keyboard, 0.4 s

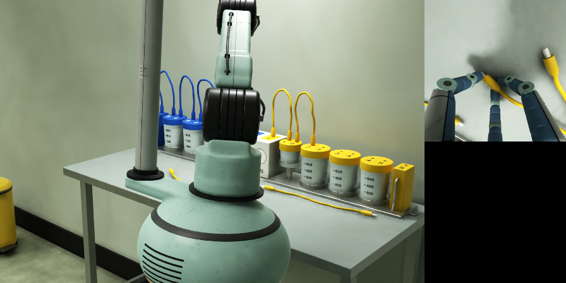R 79 659 1716, 10 99 -7, -85 12 51, 24, tips 0 -34 147, 11 6 147, -12 7 147. Base. Camera 676, 0 27 96, 100 0 0

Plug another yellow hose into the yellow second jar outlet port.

> a1 r3 w3 k12 l21 index 6 4 1 middle 0 1 0
